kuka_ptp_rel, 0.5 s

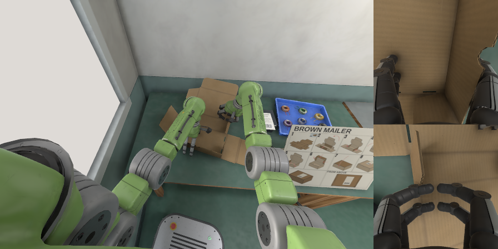R joints -9 33 31 33 43 -101 -45, 685 -45 855, 19 24 -95, 5 97 26, 4, tips 18 -10 131, 18 10 131, -18 10 131, -18 -10 131. L joints -11 -3 72 23 43 -120 49, 514 102 801, -9 -1 -100, -99 5 9, 126, tips 18 73 147, 18 -76 146, -18 -77 146, -18 74 146. Torso joints 688. Base. Camera 102 19 1526, 57 16 -80, 26 -96 0

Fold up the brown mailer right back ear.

R: PTP_REL {A1 -1.09, A2 -14.49, A3 12.33, A4 7.11, A5 4.76, A6 -9.47, A7 6.63}
L: PTP_REL {A1 0.03, A2 0.35, A3 -0.33, A4 -0.12, A5 -0.03, A6 0.07, A7 -0.07}
L: GRIP(118.5)
L: SET_index({index_x 0.0, index_y 1.9, index_z -0.5})
L: SET_middle({middle_x 0.0, middle_y 1.7, middle_z 1.3})
